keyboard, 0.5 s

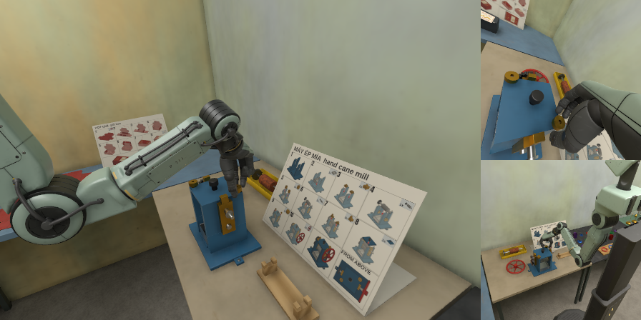R -46 347 635, 0 100 0, 23 0 97, 39, tips 19 28 148, 31 85 150, 8 85 150, -13 48 80. Base. Camera 553, -4 38 92, 99 10 0

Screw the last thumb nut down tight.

> a2 r1 q1 x9 thumb 0 4 1 index 0 -6 0 middle 0 -5 1
